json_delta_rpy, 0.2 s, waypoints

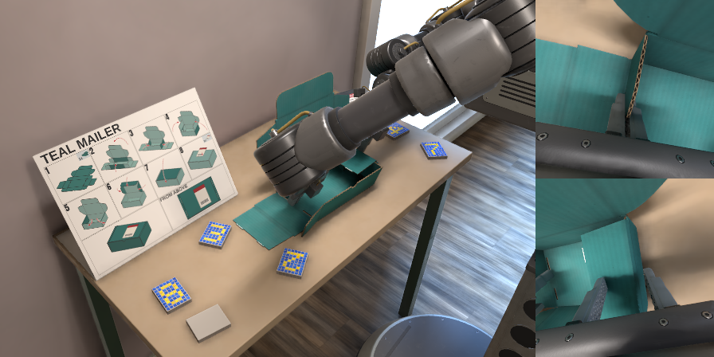R 435 -26 84, 30 14 -94, -9 -98 -17, 54. L 482 178 18, 37 -4 -93, -12 -99 0, 3. Camera -104 973 875, 50 -60 -62, -76 -65 0

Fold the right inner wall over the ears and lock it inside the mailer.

{"right": {"position": {"x": 1.0, "y": -0.4, "z": -4.0}, "rotation": {"roll": -0.6, "pitch": 0.1, "yaw": -0.1}}, "left": {"position": {"x": -0.8, "y": 0.0, "z": -3.1}, "rotation": {"roll": -0.1, "pitch": 0.3, "yaw": -0.4}, "grip": 0.03}}
